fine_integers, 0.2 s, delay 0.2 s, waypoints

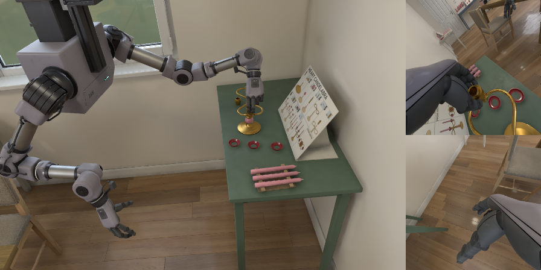R 243 -297 70, 36 55 -75, 26 -84 -48, 96, tips 15 -12 123, 26 105 124, 5 106 125, -16 106 122, -40 102 103. L 629 281 215, 0 0 -100, -14 99 0, 33, tips 15 -22 125, 23 -71 126, 5 -70 125, -12 -43 55, -28 -40 51. Base. Camera 784 -922 1033, -25 74 -62, 97 24 -10
24273,-29703,7030,-25071,-2028,-5761,9600,1502,-1207,12306,2592,10545,12443,500,10636,12531,-1610,10622,12173,-3973,10204,10317,62928,28053,21539,2273,-31289,-46,3297,1470,-2210,12474,2257,-7051,12594,500,-6965,12496,-1179,-4291,5531,-2769,-3990,5089,0,0,0

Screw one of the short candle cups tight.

24203,-29681,7011,-25074,-2026,-5761,9600,1499,-1201,12307,2592,10539,12445,500,10631,12533,-1610,10615,12175,-3972,10200,10320,62809,28018,21477,8596,-30166,-31,3645,1470,-2011,12474,2257,-7351,12594,500,-7265,12496,-1157,-4209,5589,-2726,-3907,5147,34,-27,-8
